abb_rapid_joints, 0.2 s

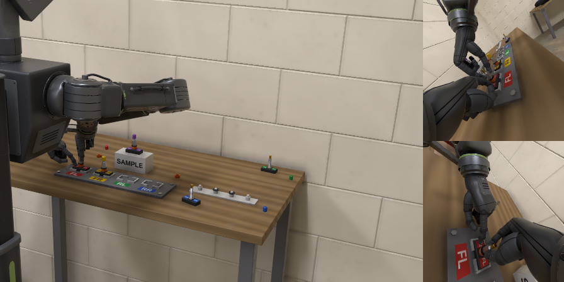R joints 85 26 -111 122 36 -57 74, 402 32 917, 0 0 -100, 74 67 0, 3, tips 12 28 105, 14 49 106, 5 38 58, -8 35 52, -18 34 47. L joints 73 62 -111 124 46 -16 18, 389 106 876, 9 -20 -97, -42 88 -22, 0, tips 28 -66 79, 24 -92 102, 4 -34 54, -8 -32 50, -18 -32 46. Torso joints 761. Base. Camera -1048 -973 1567, 89 33 -31, 37 -93 5
T_ROB_R: MoveAbsJ [85.2,26.0,-111.0,122.4,36.3,-57.1,73.7], vmax, fine, tool0;
T_ROB_R: g_MoveTo 2.9;
T_ROB_R: Set_thumb [12.0,28.2,104.9];
T_ROB_R: Set_index [14.2,49.5,106.0];
T_ROB_R: Set_middle [5.4,38.0,58.0];
T_ROB_R: Set_ring [-7.9,34.9,52.1];
T_ROB_R: Set_little [-18.0,33.7,46.8];
T_ROB_L: MoveAbsJ [72.7,61.6,-111.3,123.6,46.1,-16.2,17.6], vmax, fine, tool0;
T_ROB_L: g_MoveTo 0.0;
T_ROB_L: Set_thumb [27.8,-65.7,79.4];
T_ROB_L: Set_index [24.1,-92.3,101.8];
T_ROB_L: Set_middle [4.4,-33.8,53.8];
T_ROB_L: Set_ring [-8.1,-31.5,49.7];
T_ROB_L: Set_little [-18.5,-31.7,45.9];
Set_torso [761.3];
Set_base [0.0,0.0,0.0];

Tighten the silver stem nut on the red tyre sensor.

T_ROB_R: MoveAbsJ [85.2,26.0,-111.0,122.3,36.4,-57.1,73.7], vmax, fine, tool0;
T_ROB_R: g_MoveTo 5.4;
T_ROB_R: Set_thumb [14.0,25.2,104.9];
T_ROB_R: Set_index [13.2,52.5,106.0];
T_ROB_R: Set_middle [5.4,37.9,57.3];
T_ROB_R: Set_ring [-8.0,34.9,52.3];
T_ROB_R: Set_little [-17.5,33.7,45.9];
T_ROB_L: MoveAbsJ [72.8,61.3,-111.5,123.5,46.2,-16.9,17.6], vmax, fine, tool0;
T_ROB_L: Set_thumb [27.9,-66.4,79.5];
T_ROB_L: Set_index [24.0,-84.9,104.3];
T_ROB_L: Set_middle [4.4,-33.8,53.7];
T_ROB_L: Set_ring [-8.4,-31.3,50.1];
T_ROB_L: Set_little [-18.4,-31.8,45.8];
Set_base [0.1,-0.1,0.0];
